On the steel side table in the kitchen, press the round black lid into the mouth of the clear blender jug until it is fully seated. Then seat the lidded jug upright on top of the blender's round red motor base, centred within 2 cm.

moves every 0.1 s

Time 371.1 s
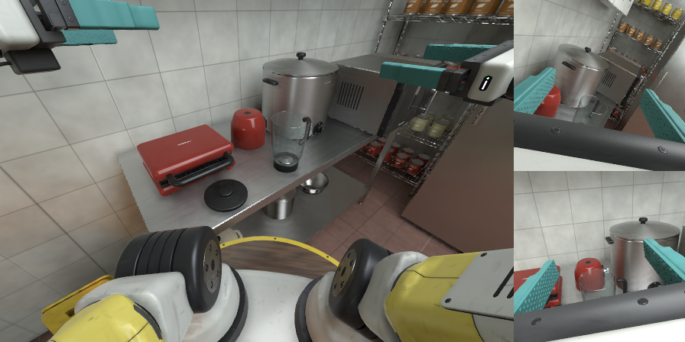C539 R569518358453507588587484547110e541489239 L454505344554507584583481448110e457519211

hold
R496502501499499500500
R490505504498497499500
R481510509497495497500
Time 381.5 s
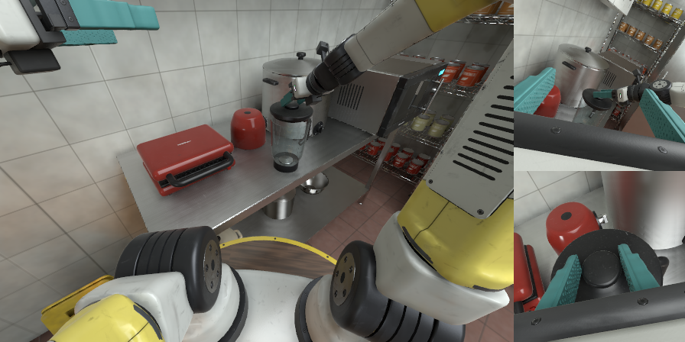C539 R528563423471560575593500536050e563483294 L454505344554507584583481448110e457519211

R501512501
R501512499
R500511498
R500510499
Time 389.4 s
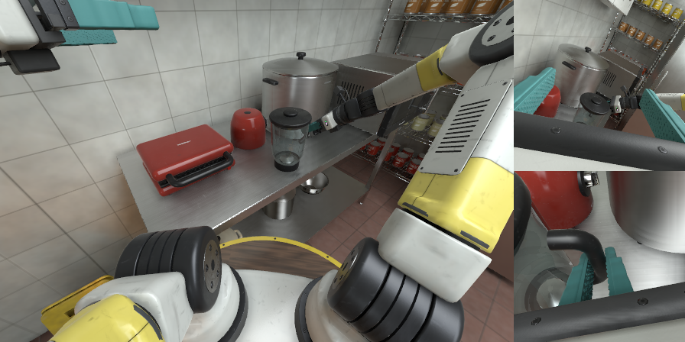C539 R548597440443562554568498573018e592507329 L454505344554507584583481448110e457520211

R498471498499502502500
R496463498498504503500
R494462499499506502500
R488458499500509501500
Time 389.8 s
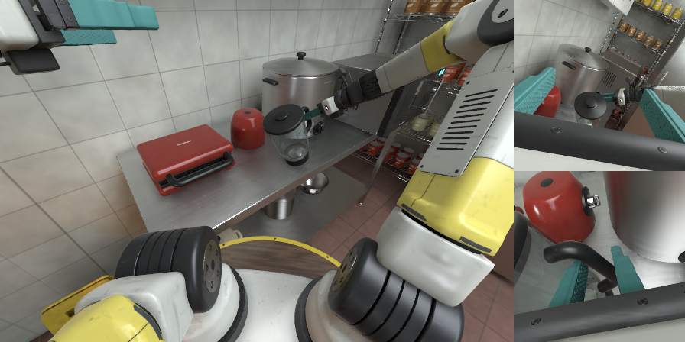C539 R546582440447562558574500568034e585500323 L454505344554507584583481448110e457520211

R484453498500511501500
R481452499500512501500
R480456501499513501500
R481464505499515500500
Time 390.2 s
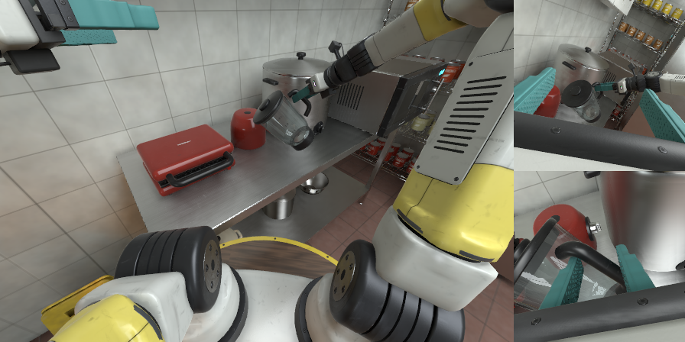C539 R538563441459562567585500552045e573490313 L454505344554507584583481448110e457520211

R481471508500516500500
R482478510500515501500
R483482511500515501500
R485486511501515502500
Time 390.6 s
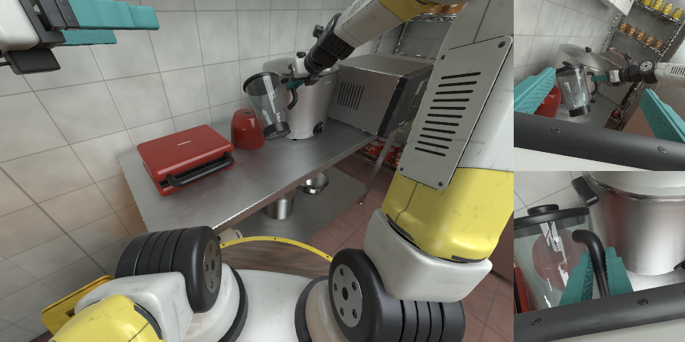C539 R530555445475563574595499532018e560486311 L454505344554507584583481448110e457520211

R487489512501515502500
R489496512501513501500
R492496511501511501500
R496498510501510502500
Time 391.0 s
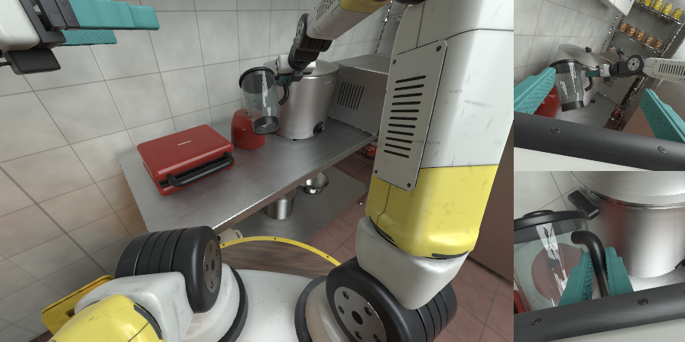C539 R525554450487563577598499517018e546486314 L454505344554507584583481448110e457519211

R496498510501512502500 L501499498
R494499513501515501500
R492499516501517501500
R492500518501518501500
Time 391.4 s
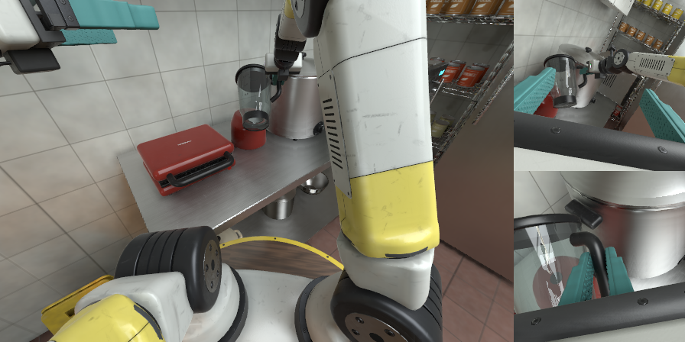C539 R520555455501563578600500499018e522490316 L454505344554507584583481448110e457519211

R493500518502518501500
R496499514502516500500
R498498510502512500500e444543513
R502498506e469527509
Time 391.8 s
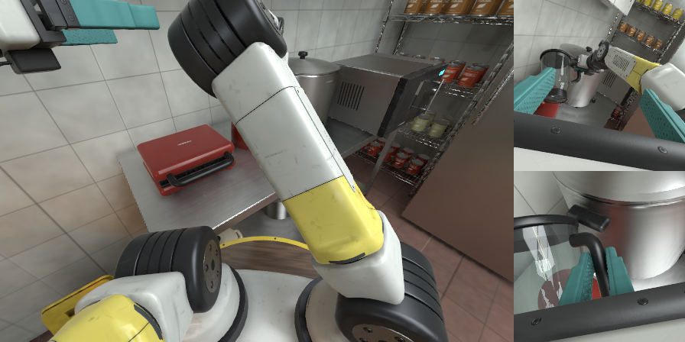C539 R515555460513562577599499484019e493506321 L454505344554507584583481448110e458519211

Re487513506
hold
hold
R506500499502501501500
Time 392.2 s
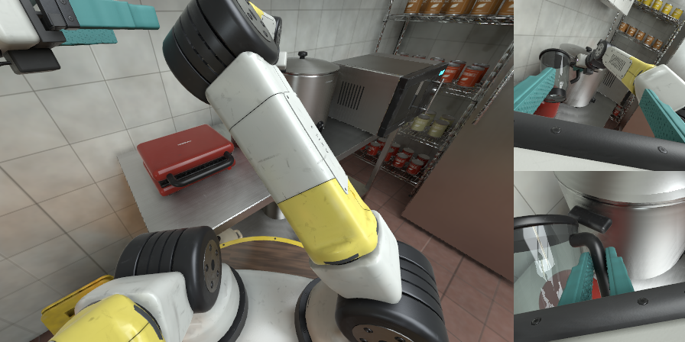C539 R515554460513562577599499484019e491509321 L454505344554507584583481448110e458520211

R505501496503500501500e499498495
R504501493503499501500e499497493
R503501493503498500500e501495492
R502502492502497500500e507491492
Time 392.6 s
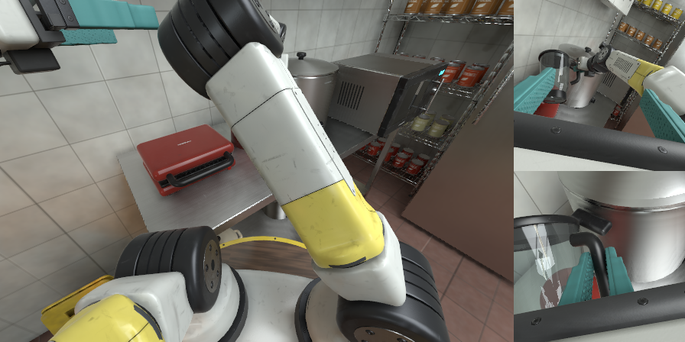C539 R514554458510559580599499489018e492506317 L454505344554507584583481448110e457520211

R501504491502495500500e514486492
R501505490502494500500
R502506489503493500500
R504509489503492500500
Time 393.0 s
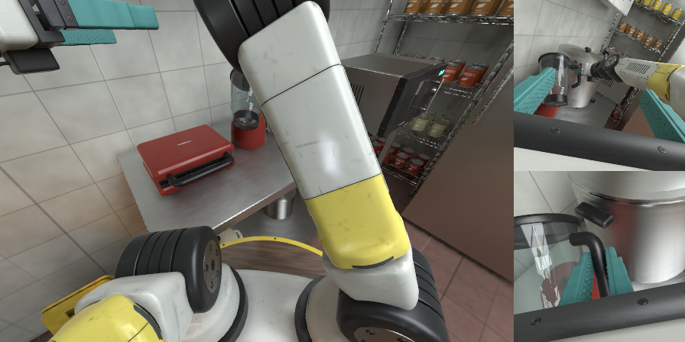C539 R514557454501555583600500498018e502497313 L454505344554507584583481448110e457520211

R506510489503492500500
R507506492504494501500
R506504493504496501500
R505503493503496501500
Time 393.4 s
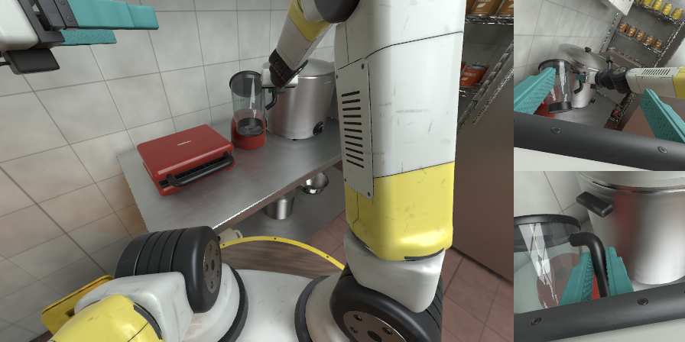C539 R516561451494551586600499508018e527488313 L454505344554507584583481448110e457519211

R505502494503495501500
R506501494503495501500
R506501494503496502500
R504502495503496502500
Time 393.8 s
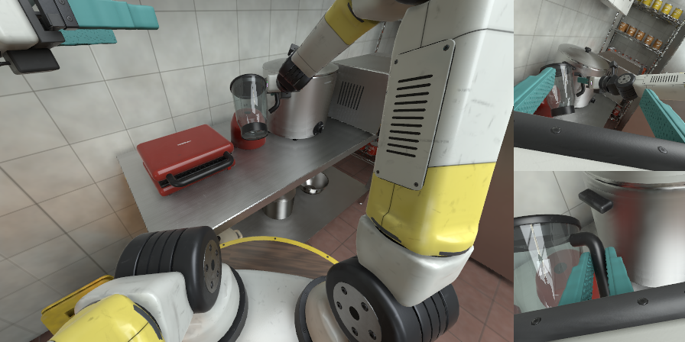C539 R518562448487547587599499515018e547487315 L454505344554507584583481448110e457520211

R504502495503496502500
R503500496
hold
R499498499500500502500
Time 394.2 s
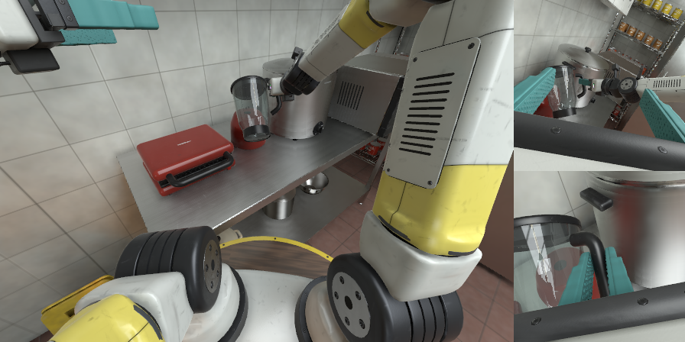C539 R519563447484546588598498518018e553487315 L454505344554507584583481448110e457520211

hold
hold
R503502498502499502500
R505505496504496502500
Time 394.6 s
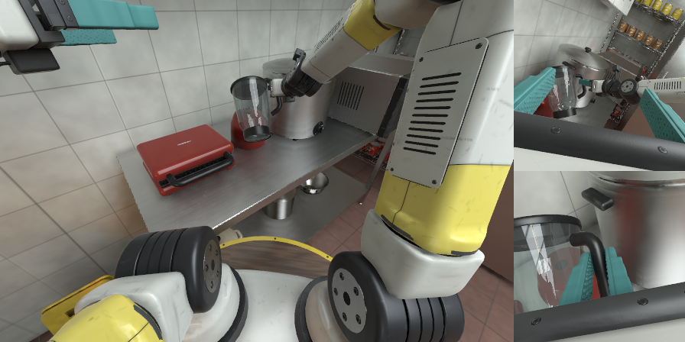C539 R519564447482544588598499521018e555487316 L454505344554507584583481448110e457520211

R508508495504494502500
R509508494505494501500e533509508
R509509494506494502500e536512509
R510509495506494502500e537515510
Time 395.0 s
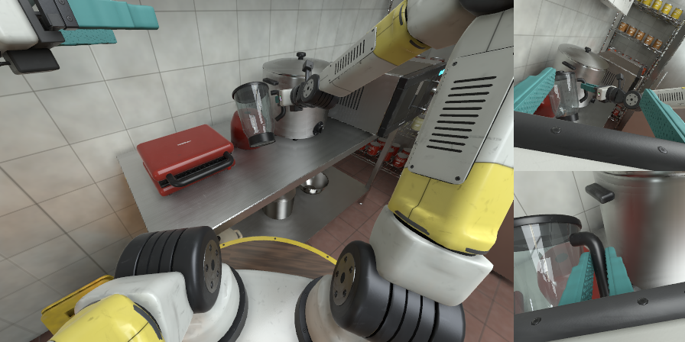C539 R523568445471536589595499532018e570491318 L454505344554507584583481448110e457520211

R509509497505494502500e538518510
R509509498505494503500e539521511
R509510498505494504500e540524511
R509510499505495504500e541528510
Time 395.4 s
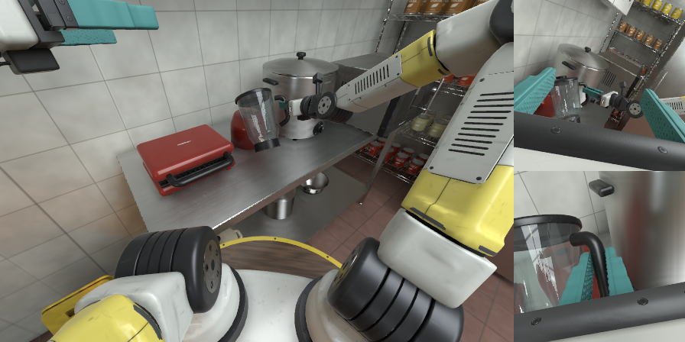C539 R526573444460529587591499542018e587500322 L454505344554507584583481448110e457520211

R509509500505496503500e541531510
R508508500505496503500e540534509
R507508501504496504500e537535508
R507508501504496504500e533536506
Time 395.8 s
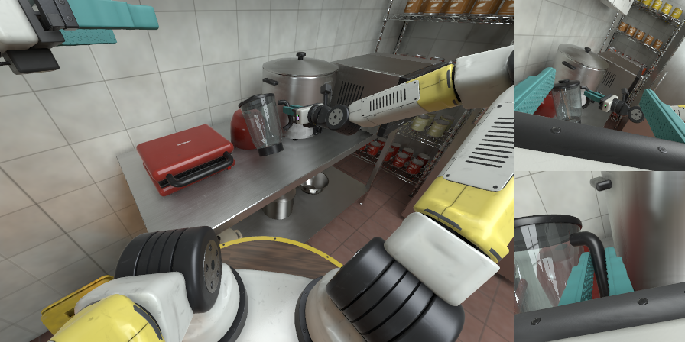C539 R530577444452521585587499549018e605515325 L454505344554507584583481448110e457520211

R507508501504496504500e531537505
R507508501504497504500e530540505
R506508501504497504500
R506507500504497505500
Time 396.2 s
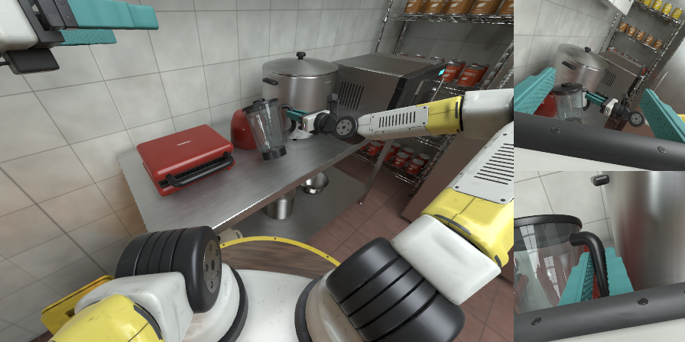C539 R533581444446514583583498555018e619532326 L454505344554507584583481448110e457520211

R507505495506498506500e527549498
R508502490508500508500e528551493
R509500486509500509500
R508500485509500509500
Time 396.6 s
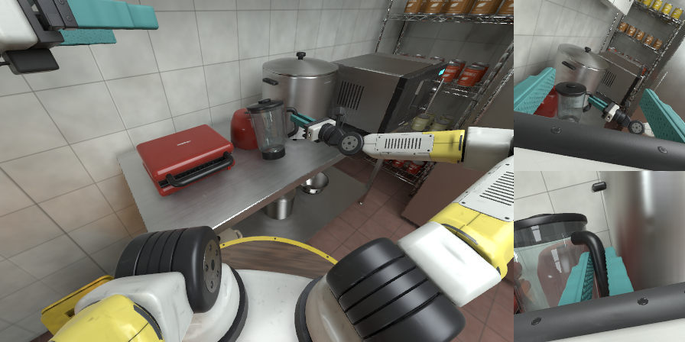C539 R536583441445501583583499555018e629550323 L454505344554507584583481448110e457520211

R508502485509499509500
R509502486509499509500
R509503486509500509500
R508504486509500509500
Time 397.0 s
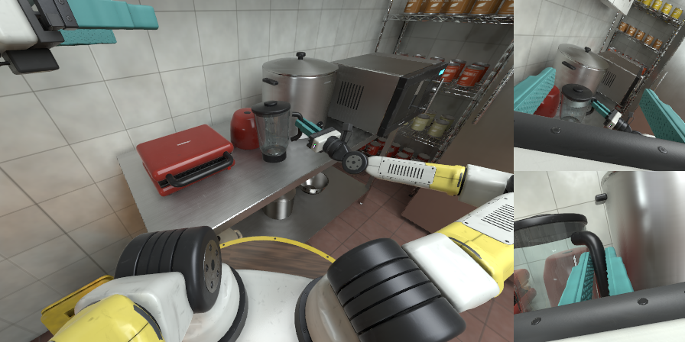C539 R541585434445483582583499556018e636572317 L454505344554507584583481448110e457520211

R507504487509500509500
R507505488509500509500e501554487
R506504489508500508500e498543490
R504504492506500506500e497533492
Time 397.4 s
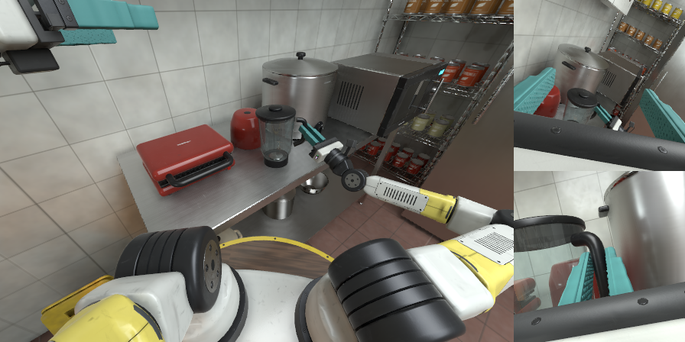C539 R544588430447470579583500556018e638594311 L454505344554507584583481448110e457520211

R503502494504500505500
R502502495503500504500
hold
hold
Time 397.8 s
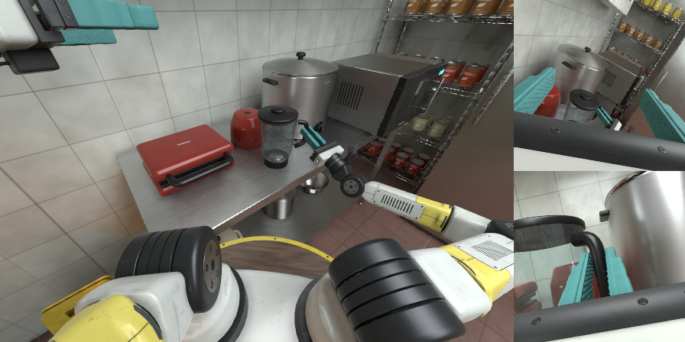C539 R545589428448464577583501556018e637600309 L454505344554507584583481448110e457520211

R499499499500500502500
hold
hold
R499499499500500500522
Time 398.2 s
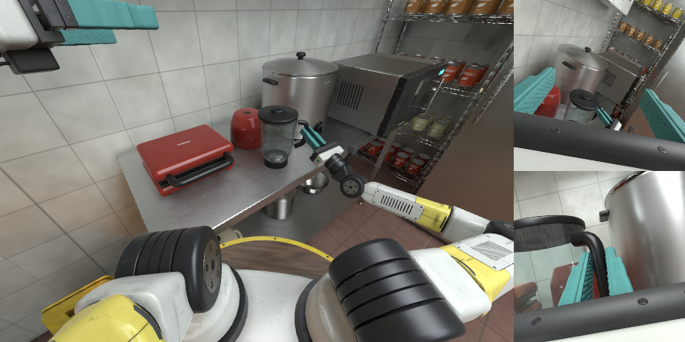C539 R545589428448464577583501556018e637601309 L454505344554507584583481448110e457520211

hold
hold
hold
hold
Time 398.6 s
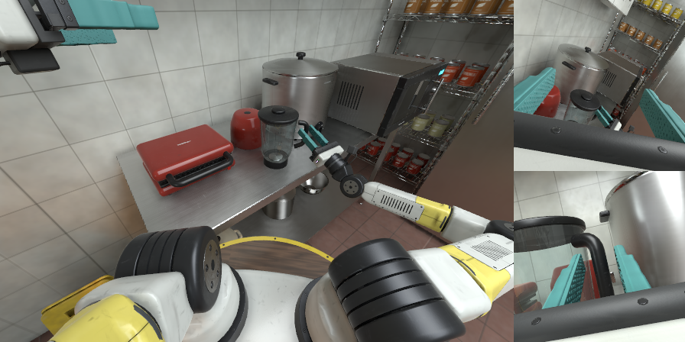C539 R545589428448463577583501556040e637601309 L454505344554507584583481448110e457520211

hold
R500500498
R504502494498501500500
R508503488497501499500
R511502482495502498500
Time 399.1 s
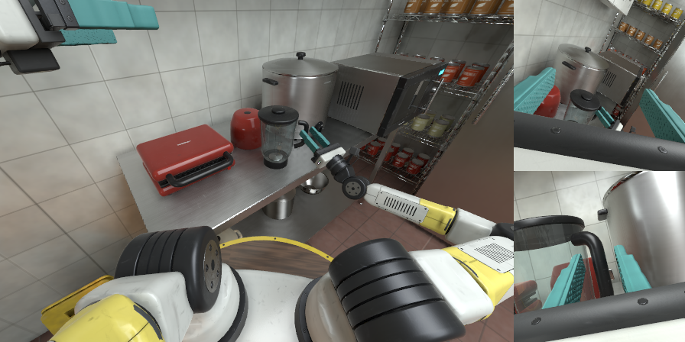C539 R547590426449466579583502555040e638600306 L454505344554507584583481448110e457520211

R513498479493503497494
R509484484489504495500
R504471492486505493488
R498464497485505493500e497401498
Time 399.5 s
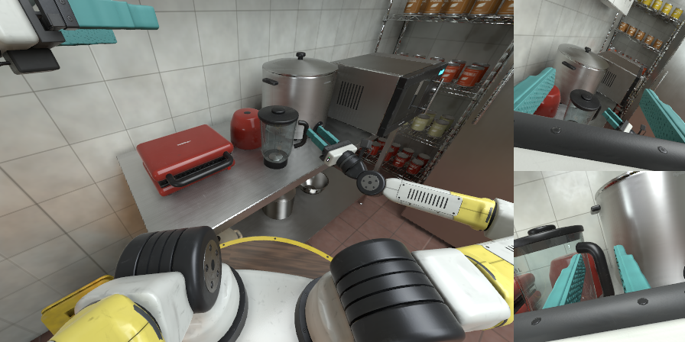C539 R551586420451479585586504551039e642576298 L454505344554507584583481448110e456519211

R496460500485506493492e486405496
R495460501484506493500e475404493
R493463501484506493494e464404490
R488467502484506493500e453409490
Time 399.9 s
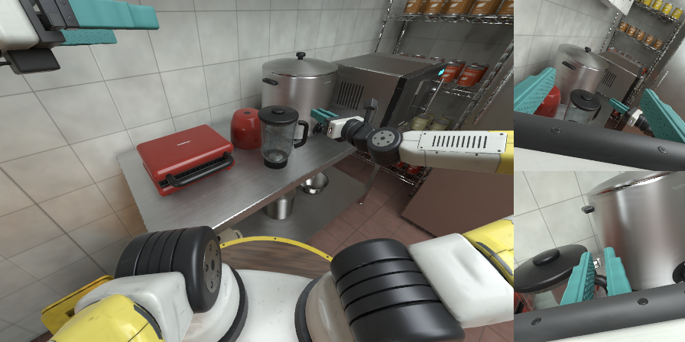C539 R550569420457505590590505542016e632534295 L454505344554507584583481448110e457519211

R484472503485506494500e443415492
R478478505485506494500e433422496
R473484507485506493500e424431499
R470490507486505494500e424445503
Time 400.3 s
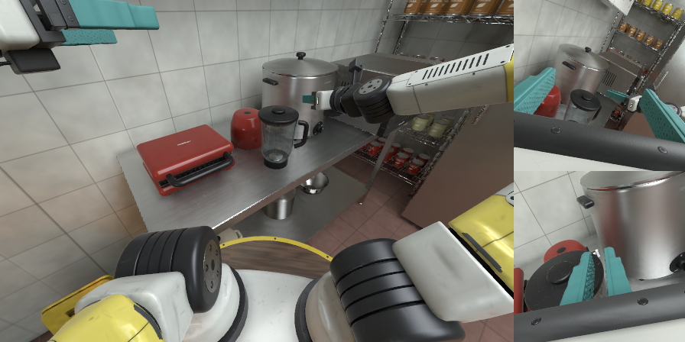C539 R541558423468533589595504532016e604500293 L454505344554507584583481448110e457519211

R470496507488504495500e427458505
R473500506490504496500e431468505
R480500504493503497500e447479503
R487499502496502498500e464488501
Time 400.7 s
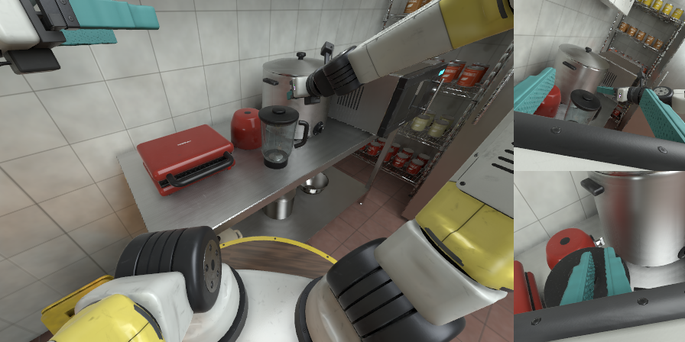C539 R530558426475547585596502527016e577486296 L454505344554507584583481448110e457519211

R491501502497502498500e473493503
R490502501497501498500e477494503
R489500501497501498500e481496503
R490499501497502499500e485498504
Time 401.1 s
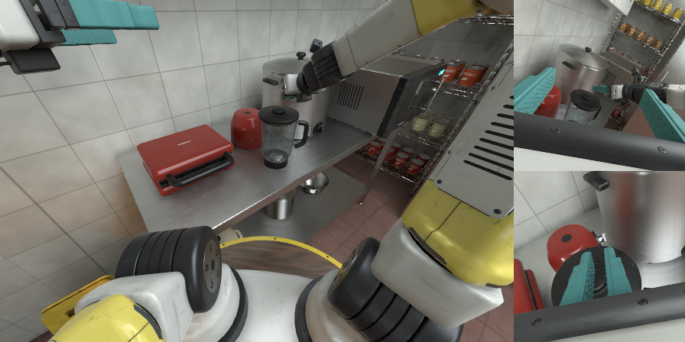C539 R524558427478552583597501525016e567484297 L454505344554507584583481448110e457519211

R489500502497502499500e490499506
R487502503496501498500e496501510
R488503502496501498500
R493502500
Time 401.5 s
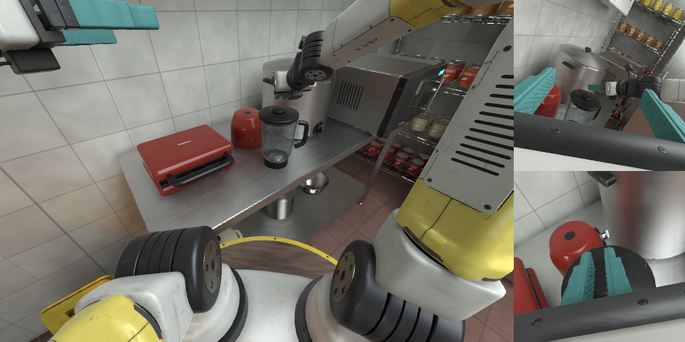C539 R520559429481556581597500523016e564484301 L454505344554507584583481448110e457519211

R498500498499500500500
hold
hold
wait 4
R501500499
